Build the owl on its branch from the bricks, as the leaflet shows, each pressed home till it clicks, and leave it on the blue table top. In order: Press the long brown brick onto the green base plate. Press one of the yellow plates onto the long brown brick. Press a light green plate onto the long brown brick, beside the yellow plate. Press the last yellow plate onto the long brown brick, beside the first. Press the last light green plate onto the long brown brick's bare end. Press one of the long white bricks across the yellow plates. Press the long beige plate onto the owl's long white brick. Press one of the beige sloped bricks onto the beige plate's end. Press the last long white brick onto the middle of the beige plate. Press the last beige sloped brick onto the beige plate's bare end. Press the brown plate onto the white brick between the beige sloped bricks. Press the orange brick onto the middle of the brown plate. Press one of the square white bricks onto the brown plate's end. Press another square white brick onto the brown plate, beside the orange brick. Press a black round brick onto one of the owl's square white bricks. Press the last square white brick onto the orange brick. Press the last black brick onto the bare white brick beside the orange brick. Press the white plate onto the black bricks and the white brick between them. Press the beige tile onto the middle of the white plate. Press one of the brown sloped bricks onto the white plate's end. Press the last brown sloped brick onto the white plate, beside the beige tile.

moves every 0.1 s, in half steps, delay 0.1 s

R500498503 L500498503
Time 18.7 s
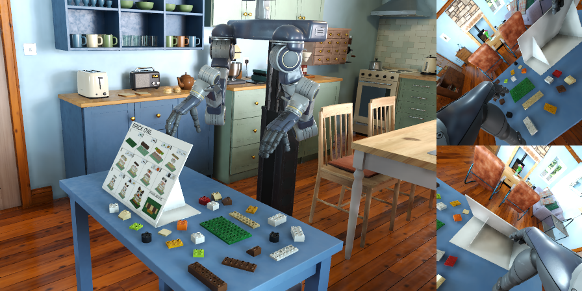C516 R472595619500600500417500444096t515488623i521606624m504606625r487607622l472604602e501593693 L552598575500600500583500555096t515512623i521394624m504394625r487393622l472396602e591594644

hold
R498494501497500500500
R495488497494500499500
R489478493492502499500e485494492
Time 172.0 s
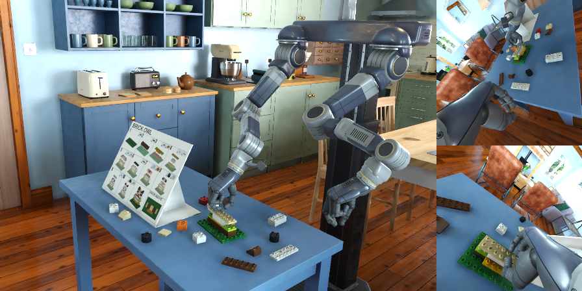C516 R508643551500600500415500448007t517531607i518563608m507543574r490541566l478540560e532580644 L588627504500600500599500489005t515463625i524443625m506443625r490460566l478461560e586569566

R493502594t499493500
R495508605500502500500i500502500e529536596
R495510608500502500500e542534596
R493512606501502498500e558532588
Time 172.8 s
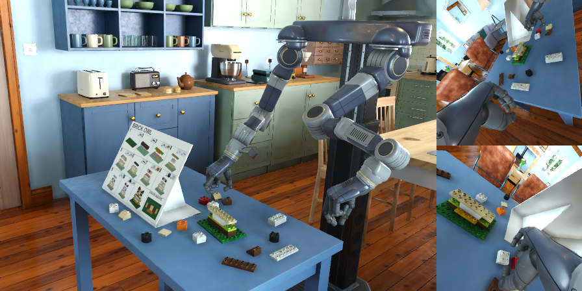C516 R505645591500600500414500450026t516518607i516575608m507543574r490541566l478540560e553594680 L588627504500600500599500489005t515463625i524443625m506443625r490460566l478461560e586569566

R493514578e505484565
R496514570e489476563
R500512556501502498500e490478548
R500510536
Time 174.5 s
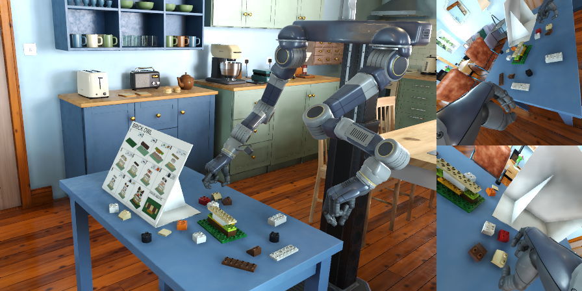C516 R503650612500600500412500452026t516518607i516575608m507543574r490541566l478540560e556589698 L588627504500600500599500489005t515463625i524443625m506443625r490460566l478461560e586569566

hold
R502514501
R504530501
R506536499
R503532500
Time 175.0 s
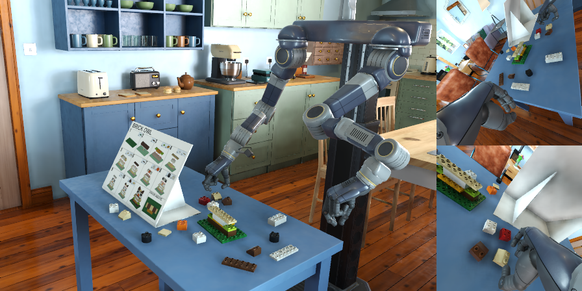C516 R504653612500600500412500452026t516518607i516575608m507543574r490541566l478540560e556589697 L588627504500600500599500489005t515463625i524443625m506443625r490460566l478461560e586569566

R502524501
R502514501
R502508501
hold
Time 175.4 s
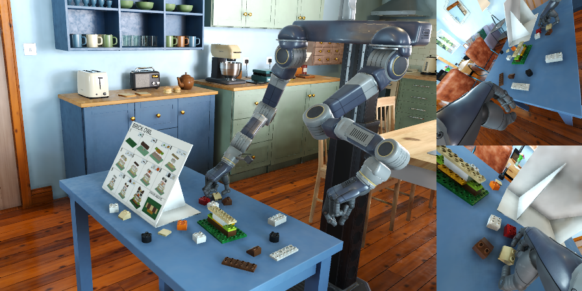C516 R504659611500600500412500452026t516518607i516575608m507543574r490541566l478540560e557590696 L588627504500600500599500489005t515463625i524443625m506443625r490460566l478461560e586569566

hold
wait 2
Rt501505500i501496500
Rt501512499i501488500
Ri501488500
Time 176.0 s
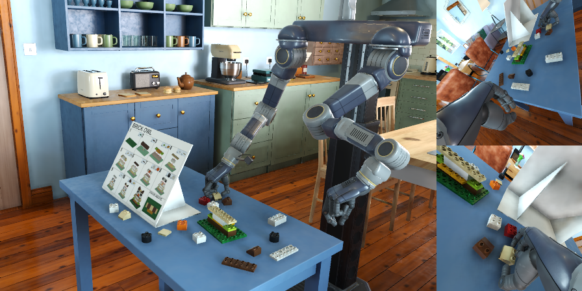C516 R504659611500600500412500452022t517521607i517573608m507543574r490541566l478540560e558590695 L588627504500600500599500489005t515463625i524443625m506443625r490460566l478461560e586569566

Ri501489500
Rt500498499i501496498m500500499r500500499l500500499
R502500501502500501500t500507496i502489493m500500497r500500497l500500498
Rt502517493i504483489l501500497
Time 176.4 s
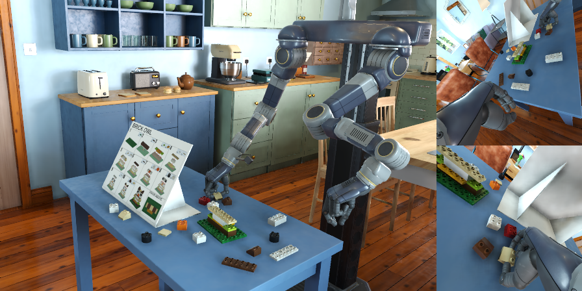C516 R504659612500600500412500452017t517523607i517566608m507543574r490541566l478540559e558590695 L588627504500600500599500489005t515463625i524443625m506443625r490460566l478461560e586569566

Rt502520492i504483490m500500497r500500497
R502496501t502522490i503478488m500500497r500500497l501501498
R502480497t502522490m500500497l500500498
R503460490m500500497r499500497l500500498
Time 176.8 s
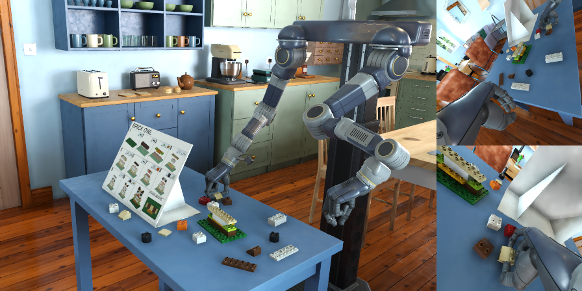C516 R504658611500600501412500452015t517525607i522566608m507543570r491541562l479540556e558591695 L588627504500600500599500489005t515463625i524443625m506443625r490460566l478461560e586569566

R506450466498498499500m500500497l500500498
R508450441m500500497r500501497l500501498
R512458423500498500500
R514466420m500500497r500501498l500501498e486516431
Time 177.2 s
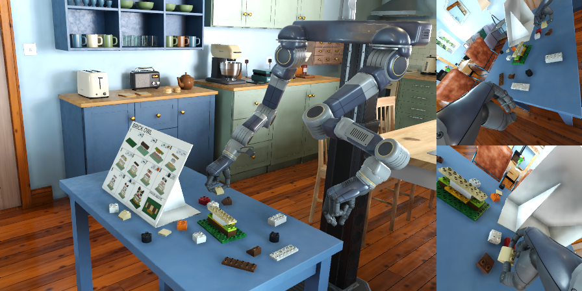C516 R505648602500600500413500451015t517525607i520566609m507544566r490541558l478541553e557592691 L588627504500600500599500489005t515463625i524443625m506443625r490460566l478461560e586569566

R516472421500498500500e453498440
R514474417499498502500e429484442
R512474413499498502500t503521490m500502499r500501499l500501499e425476434
R516476408e432472422
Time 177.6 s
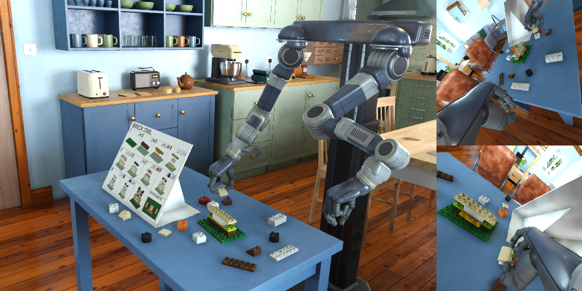C516 R507642584500600501413501450015t517525607i520566609m507544563r490542557l478541552e548592677 L588627504500600500599500489005t515463625i524443625m506443625r490460566l478461560e586569566

R516478404499498502500e442470415
R518482402499496502500e454466409
R516484404e467464406
R516488404e478460404
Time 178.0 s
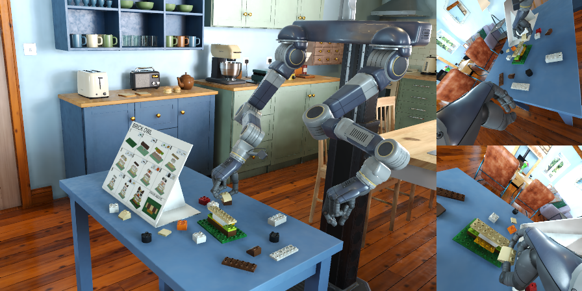C516 R510638562500600501414500449016t517525607i520566609m507545563r490542556l478542551e535586658 L588627504500600500599500489005t515463625i524443625m506443625r490460566l478461560e586569566

R516492411499496502500
R513496424
R510504445
R507508462
